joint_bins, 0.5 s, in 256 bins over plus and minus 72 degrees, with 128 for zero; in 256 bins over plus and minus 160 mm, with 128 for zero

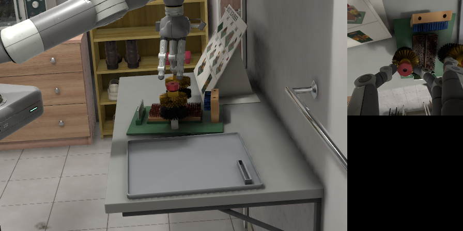R joints -24 68 78 69 -98 105 138, 410 576 165, 0 0 -100, 16 -99 0, 40, tips 0 -33 176, 30 104 173, 0 31 178, -30 105 172. Torso joints 721. Camera 1122 -1168 690, -36 86 -35, 93 37 -5

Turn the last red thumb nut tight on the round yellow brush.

127 126 125 128 132 126 35 78 128 127 128 128 141 118 128 128 128 128 140 119 127
